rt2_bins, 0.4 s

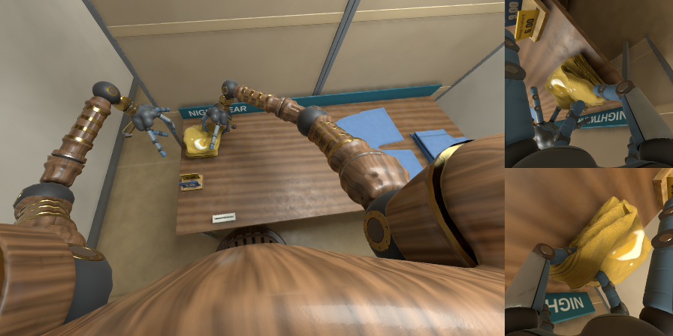R 762 115 88, -8 47 -88, 18 87 45, 53, tips 0 -38 180, 146 0 157, 0 35 179, -146 0 158. L 724 332 167, 0 -42 -91, 1 91 -42, 30, tips 0 25 179, 146 0 158, 0 -25 179, -146 0 157. Base. Camera 101 -7 870, 44 -7 -89, -16 -99 0

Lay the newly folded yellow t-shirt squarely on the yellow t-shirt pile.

0 129 124 125 107 129 133 187 128 130 127 128 128 128 128 129 128 128 128 128 128 128 128 128 128 128 216 128 128 128 128 128 128 128 128 128 128 128 128 128 128 128
